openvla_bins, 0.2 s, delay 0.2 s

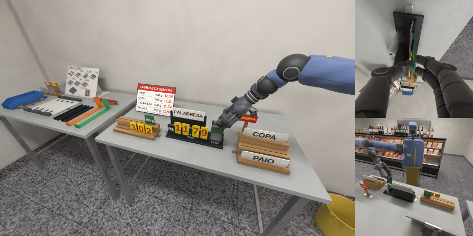R 218 23 705, -53 58 62, -29 56 -77, 0, tips 0 -11 177, 15 11 178, -15 11 178. Base. Head 2 32. Camera 1414, -1 -85 -53

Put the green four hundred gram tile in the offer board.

129 129 132 129 129 128 0 128 128 128 128 128 128 128 128 128 128 128 128 128 128
